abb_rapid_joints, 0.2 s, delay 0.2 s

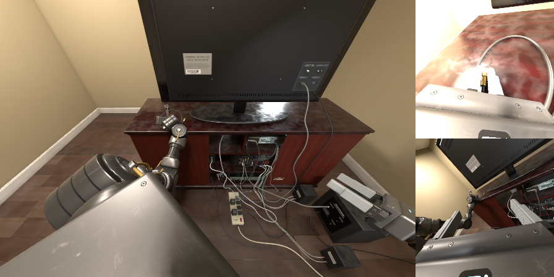R joints 36 26 -16 123 -62 -1 -85, 493 -47 836, 25 97 -7, 87 -25 -43, 110. L joints 21 23 29 87 54 -50 -45, 444 800 650, 21 88 -43, 82 -40 -41, 15. Torso joints 575. Head 45 41. Camera 110 59 1160, 53 53 -66, 70 -71 0
T_ROB_R: MoveAbsJ [36.4,26.1,-15.6,122.8,-61.6,-0.9,-84.7], vmax, fine, tool0;
T_ROB_R: g_MoveTo 110.0;
T_ROB_L: MoveAbsJ [20.9,23.4,29.4,87.2,54.0,-50.3,-44.9], vmax, fine, tool0;
T_ROB_L: g_MoveTo 15.4;
Set_torso [574.7];
Set_head [44.7,41.3];

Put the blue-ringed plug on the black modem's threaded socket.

T_ROB_L: MoveAbsJ [21.7,19.1,42.5,91.7,36.3,-53.7,-29.6], vmax, fine, tool0;
T_ROB_L: g_MoveTo 0.4;
Set_head [44.8,41.3];
